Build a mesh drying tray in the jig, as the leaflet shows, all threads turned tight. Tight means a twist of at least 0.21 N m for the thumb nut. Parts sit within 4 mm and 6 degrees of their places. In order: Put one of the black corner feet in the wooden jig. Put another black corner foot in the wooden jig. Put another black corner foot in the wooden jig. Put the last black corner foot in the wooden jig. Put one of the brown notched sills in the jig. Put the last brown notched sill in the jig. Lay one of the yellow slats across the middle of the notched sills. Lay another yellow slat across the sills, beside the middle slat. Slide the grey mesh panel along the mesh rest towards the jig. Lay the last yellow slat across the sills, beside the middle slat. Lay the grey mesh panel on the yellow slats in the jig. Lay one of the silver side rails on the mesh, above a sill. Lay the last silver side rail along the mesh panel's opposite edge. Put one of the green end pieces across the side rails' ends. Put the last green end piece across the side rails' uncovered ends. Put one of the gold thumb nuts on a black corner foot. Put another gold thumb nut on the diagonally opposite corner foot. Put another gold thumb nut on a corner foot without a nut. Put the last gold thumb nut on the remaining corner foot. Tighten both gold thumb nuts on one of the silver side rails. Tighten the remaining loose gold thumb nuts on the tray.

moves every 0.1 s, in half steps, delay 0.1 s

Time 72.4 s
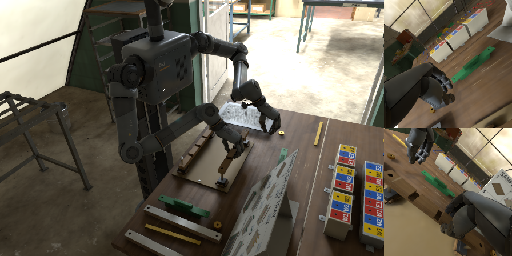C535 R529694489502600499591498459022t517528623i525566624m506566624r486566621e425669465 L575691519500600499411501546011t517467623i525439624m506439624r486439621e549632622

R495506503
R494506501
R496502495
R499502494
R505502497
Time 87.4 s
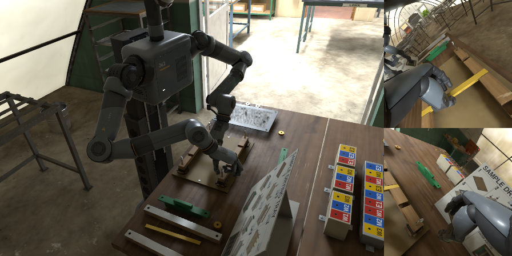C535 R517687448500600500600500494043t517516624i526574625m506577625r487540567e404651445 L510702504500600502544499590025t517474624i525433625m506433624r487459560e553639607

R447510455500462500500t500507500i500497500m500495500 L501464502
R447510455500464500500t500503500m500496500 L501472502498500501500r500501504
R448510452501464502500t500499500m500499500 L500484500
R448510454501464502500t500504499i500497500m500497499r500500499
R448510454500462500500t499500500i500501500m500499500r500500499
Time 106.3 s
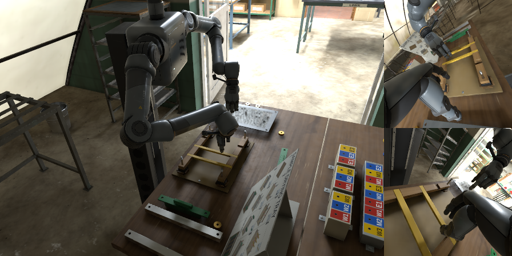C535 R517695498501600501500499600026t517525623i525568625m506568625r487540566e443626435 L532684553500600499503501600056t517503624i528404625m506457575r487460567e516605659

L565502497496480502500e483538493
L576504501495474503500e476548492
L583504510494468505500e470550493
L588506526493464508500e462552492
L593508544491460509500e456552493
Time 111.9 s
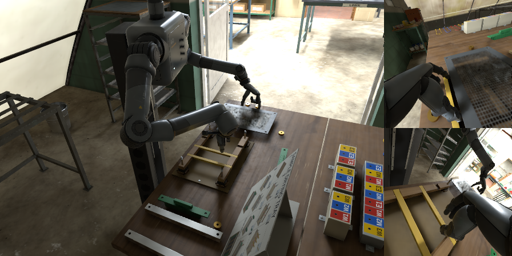C535 R517695498500600501500499600026t517525623i525568625m506568625r487540566e443626435 L570711612482590461406497535059t516505623i528403625m506457575r487460567e472640648

L495500489
L495500489
L495500489
L495500489
L495500489
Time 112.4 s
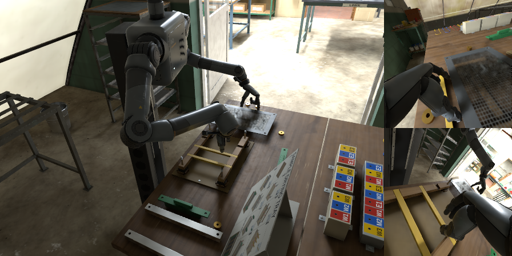C535 R517695498500600501500499600026t517525623i525568625m506568625r487540566e443626435 L569711609482590461406497535058t516505623i528403625m506457575r487460567e471641647

L495500489500502500500
L495500489
L495500489
L495500489i500500499
L496500491
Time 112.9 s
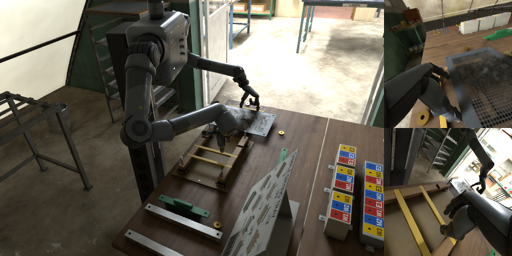C535 R517695498500600501500499600026t517525623i525568625m506568625r487540566e443626435 L567711606482590461407497536058t516505623i528403625m506457575r487460567e470641647

L497500495
hold
hold
L502500504
L504498509
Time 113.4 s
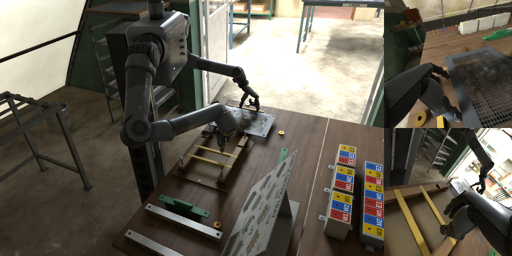C535 R517695498500600501500499600026t517525623i525568625m506568625r487540566e443626435 L567711605482590461407497536058t516505623i528403624m506457575r487460567e469641646

L506494513
L507488514
L506470513
L504452509
L501448506
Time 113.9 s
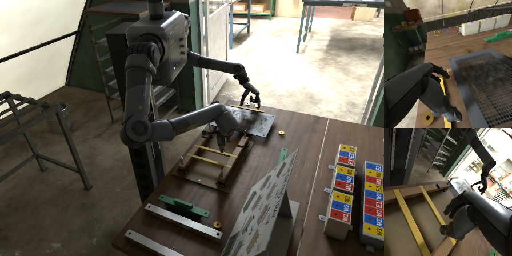C535 R517695498500600501500499600026t517525623i525568625m506568625r487540566e443626435 L569706608482590461407497536058t516505623i528403624m506457575r487460567e470640648

L499456503
L500474500
hold
hold
hold
hold
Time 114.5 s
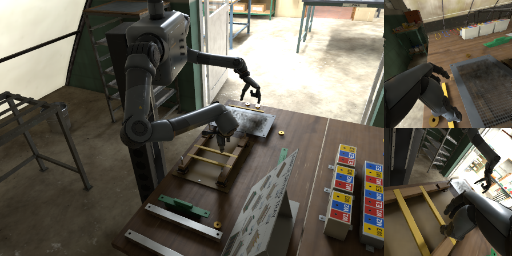C535 R517695498500600501500499600026t517525623i525568625m506568625r487540566e443626435 L569699609482590461407497536058t516505623i528403624m506457575r487460567e469638651

hold
Lt500501500i500498501m500500504
Lt500503500m500498519
Lt500506499i501494499m500477540
Lt501506498m500445543
Lt501505499i500495499m500447529
Li500498500m500464509
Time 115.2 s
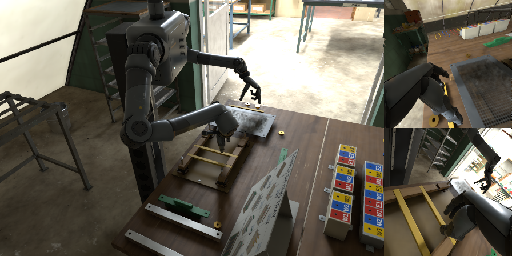C535 R517695498500600501500499600026t517525623i525568625m506568625r487540566e443626435 L569699609482590461407497536077t517510623i529398624m506435616r487460567e469638651

Li500498500m500483500
Lm500490499
hold
Lt500490502i500503501m500503500
L500500500502504499500t500484502i499508501m500511500
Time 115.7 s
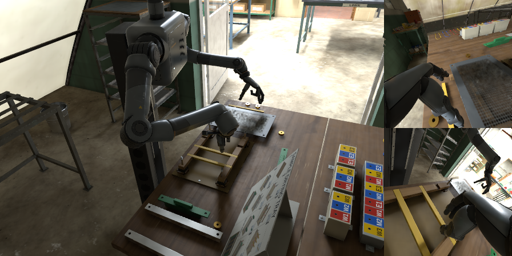C535 R517695498500600501500499600026t517525623i525568625m506568625r487540566e443626435 L569699609482590461407497536096t517513622i529396624m506394625r487460567e469638651

L500498500504510498500t500483501i499511500m500511499
L501498502504518498500t500488500i499509499m500511500
L501498502505524497500t500489500m500512500
L501500502506530495500t499487500i499506499m500512500
L499500503508536494500t499484500i499511500m500512500
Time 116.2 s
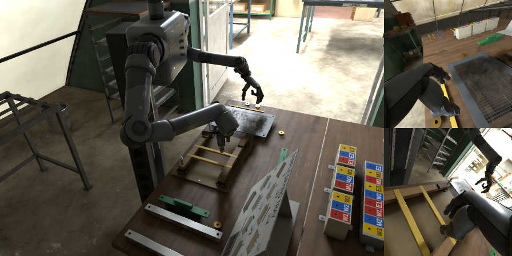C535 R517695498500600501500499600026t517525623i525568625m506568625r487540566e443626435 L569698609479592466412497547067t517493624i528409625m506409625r487460567e472636653

L499498503508538494500t500488500i499513500m500512500
L501498502508538494500t500497500i499512500m500512500
L501498502505536493500t500499500i499511500m500505500
L499498503505536493500t500499500i500505500m500505500
L498500501505538493500t500501500i500501500m500501500
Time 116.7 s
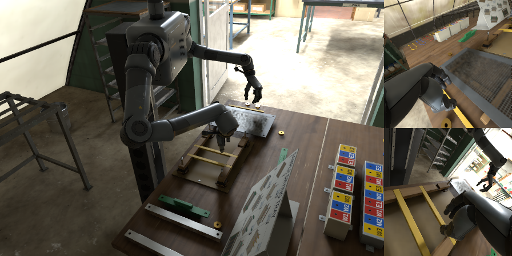C535 R517695498500600501500499600026t517525623i525568625m506568625r487540566e443626435 L569698610476595481433498574036t517479624i526426625m506427625r487460567e481633655

L499500503505538491500t500496499i500501499m500504499r500500499
L499498503505536491500t500498500i500502500m500501500r500500499
L499498503505536491500t500496500m500502500
L499500503502536490500t501492498i500504499m500504499r500500497
L499500503502538490500t500499500i500501500m500501500r500500501
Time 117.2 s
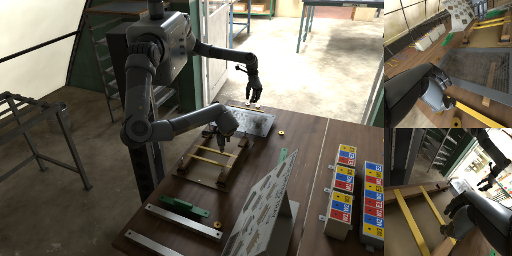C535 R517695498500600501500499600026t517525623i525568625m506568625r487540566e443626435 L568698611480598494463498593030t517476624i526429625m506430624r487460566e488631656

L497500504502538490500t500503500m500499500
L497500504500536491500r500500502
L497500504500536491500
L497500504500536491500
L499502503500536491500
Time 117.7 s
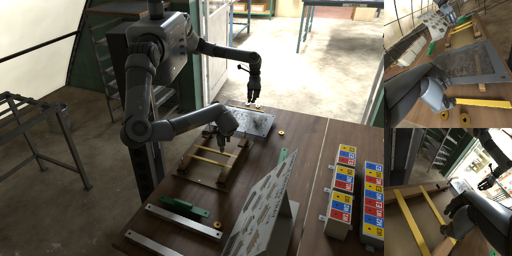C535 R517695498500600501500499600026t517525623i525568625m506568625r487540566e443626435 L568699612488599501497499600029t517476623i526430625m506430624r487460567e493630655

L499502503497538490500
L499502503497538490500
L499502503498536492500
L496504502496532493500
L498504501496526495500
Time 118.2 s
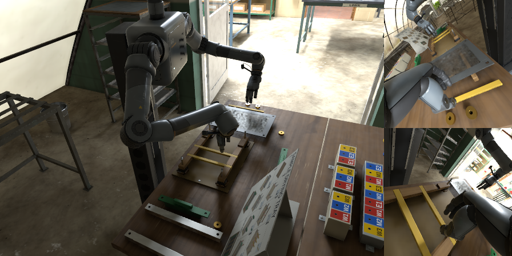C535 R517695498500600501500499600026t517525623i525568625m506568625r487540566e443626435 L568699613498600502532499595030t517477623i526430625m506430624r487460567e498629654

L498508501498516496500
L500510500499508498500
L500508500
hold
hold
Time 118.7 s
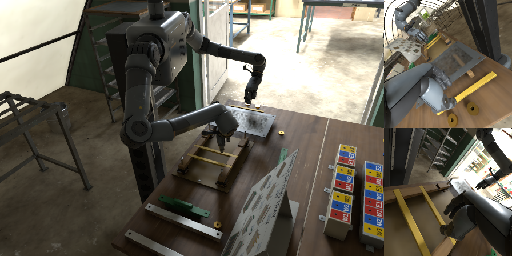C535 R517695498500600501500499600026t517525623i525568625m506568625r487540566e443626435 L568701613501600500545500589030t517477623i526430625m506430624r487460567e500629653

hold
hold
L500510500
L501524502
L501542502
L501554502
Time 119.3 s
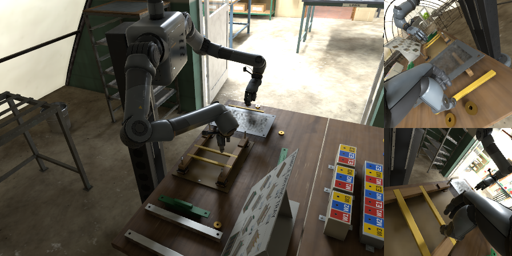C535 R517695498501600501500499600026t517525623i525568625m506568625r487540566e443626435 L568705613501600500545500589030t517477623i526430625m506430624r487460567e501630652

L502546499
L500530500
L500514500
hold
hold
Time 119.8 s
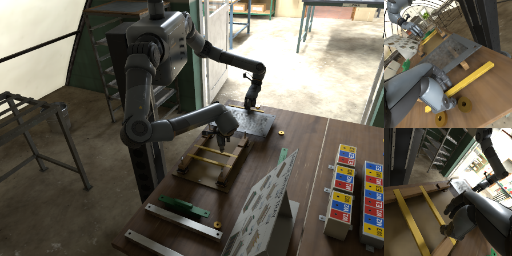C535 R517695498500600501500499600026t517525623i525568625m506568625r487540566e443626435 L568714613501600500545500589030t517477623i526430625m506430624r487460567e502633648

hold
hold
R497500490 L500502500502500499500t500496500i500505500m500504500
R493500477 L499504498
R489500459 Lt500496500i500505500m500504500
R485500443 Lt500496500i500505500m500504500
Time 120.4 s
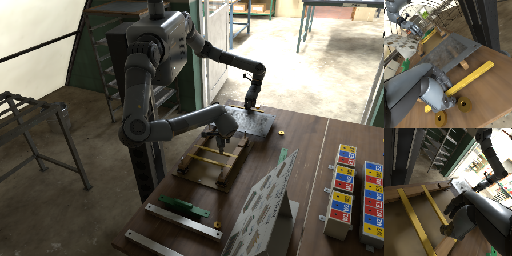C535 R516695495500600501500499600026t517525623i525568625m506568625r487540566e442625434 L568714613501600501545499589023t517474623i525434625m506434624r487460567e502633648

R482500435498500501500 L500500500i500505500m500504500
R484500436 Lt500497500i500505500m500504500
R488500453 Lt500497500i500505500m500504500
R492500470 Lt500497500i500505500m500504500
R496500487 Lt500496500i499506500m500504500
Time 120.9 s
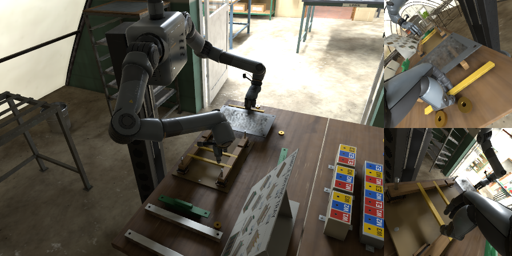C535 R512695480500600501501499600026t517525623i525568625m506568625r487540566e436617430 L568714613501600501545499589013t517469623i525441625m506440624r487460567e502633648

Lt500501500i500500499m500504500
Lt500499500i500502499m500500501
L501500502t501494498i500505498m500501499r500500499
L500490500t501488497i499507498m500503498r500500497
L499478498t501485496i499508498m500506497
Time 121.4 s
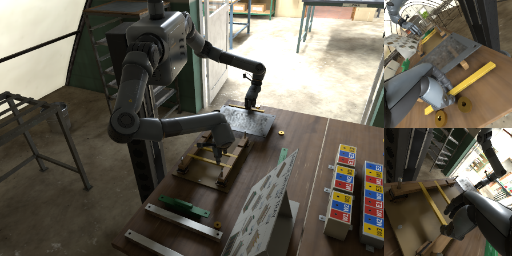C535 R512695479500600500501500600026t517525623i525568625m506568625r487540566e436616430 L568714613501600501545499589011t517469623i524443625m506442625r487460566e502633648

L495460489r500500497
L488448475r500500497
L474446448t502487496i499508497r500500497
L464452426r500500497
L460460415
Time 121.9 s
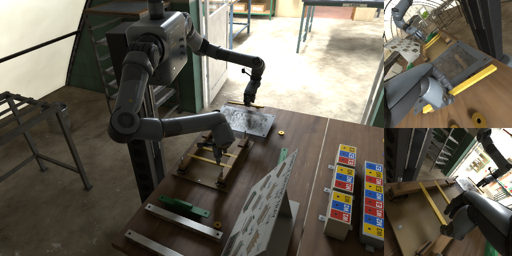C535 R512695479500600500501500600026t517525623i525568625m506568625r487540566e436616430 L564702605501600501545499589009t516468623i524443625m506442624r487460561e499631652

L459466411r500499497
L458470409
L458472409
L456474410r500499498
L458476409
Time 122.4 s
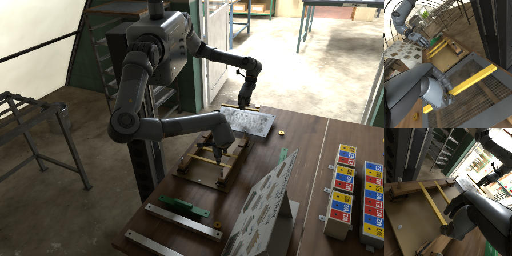C535 R512695479500600500501500600026t517525623i525568625m506568625r487540566e436616430 L553693580501600501545499589009t516468623i524443625m506442624r487459558e495634651

L457478408
L457480408
L457482408
L457486408
L457488408497502499500
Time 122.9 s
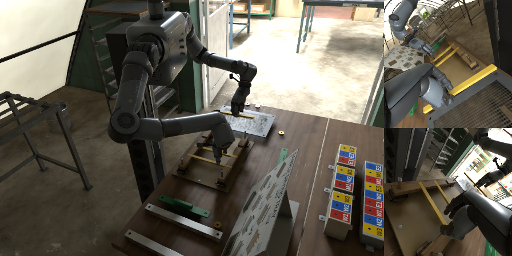C535 R512695479500600500501500600026t517525623i525568625m506568625r487540566e436616430 L541688555501600501545499589009t516468623i524443625m506442624r487458556e497639643

L454490407e509530446
L455496408500500500500e507530441
L457502408e508526438
L458512409e507522437
L460528419e500520442
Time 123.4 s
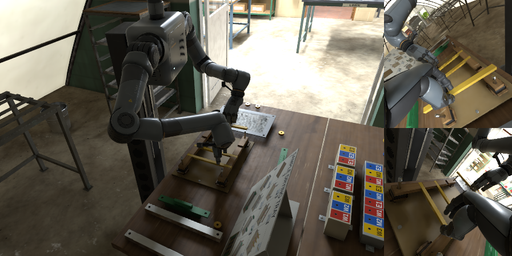C535 R512695479500600500501500600026t517525623i525568625m506568625r487540566e436616430 L529687529501600500545499589009t516468623i524443625m506442624r487458556e500647628

L474546448
L489558477
L498550496
L499532503
L499516503
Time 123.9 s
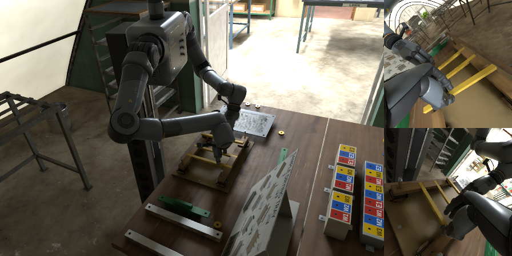C535 R512695479500600500501500600026t517525623i525568625m506568625r487540566e436616430 L524699519501600500545499589009t516468623i524443625m506442624r487458556e500650619

R500500500
hold
hold
hold
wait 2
L499500498501498502500
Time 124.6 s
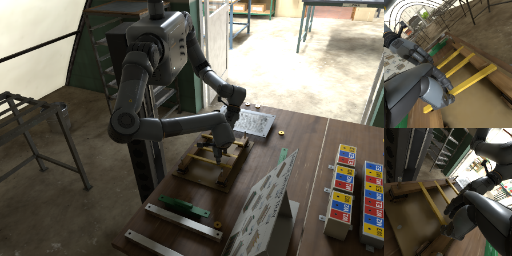C535 R512695479500600500501500600026t517525623i525568625m506568625r487540566e436616430 L524700519501600500545500589009t516468623i524443625m506442624r487458556e499650619

L497504495504494503500
L496506495504494503500
L497508499503496501500
L500506500
L501504502
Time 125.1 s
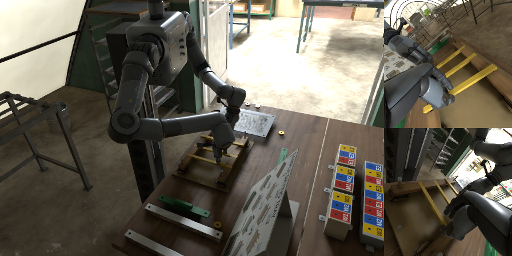C535 R512695479500600500501500600026t517525623i525568625m506568625r487540566e436616430 L523702519499600502542498591009t516468623i524443625m506442624r487458556e499651618

Lt503487496r500499500
L499502498
L498502496
L500500500500498500500
L501500502
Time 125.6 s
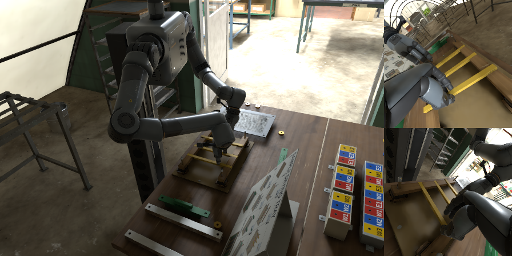C535 R512695479500600500501500600026t517525623i525568625m506568625r487540566e436616430 L523702519499600502542498591009t517468623i524443625m506442624r486457556e499651618

L500502500500504500500
L499504498
L500504500500500500500
L500504500
L500506500
